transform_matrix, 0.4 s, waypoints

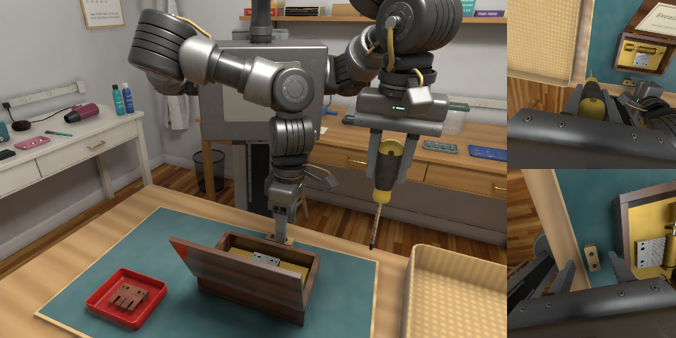R 468 52 68, 0 0 -100, 93 -36 0, 62. L 578 189 260, 0 1 -100, -44 -90 -1, 33. Camera 1002 -7 488, -88 -2 -47, -1 100 -1
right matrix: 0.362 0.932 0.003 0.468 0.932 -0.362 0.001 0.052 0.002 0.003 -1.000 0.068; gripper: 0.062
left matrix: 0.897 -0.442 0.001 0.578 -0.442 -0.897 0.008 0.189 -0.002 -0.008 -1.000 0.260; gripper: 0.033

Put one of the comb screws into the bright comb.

right matrix: 0.355 0.935 0.002 0.468 0.935 -0.355 0.000 0.052 0.001 0.002 -1.000 0.043; gripper: 0.020
left gripper: 0.000
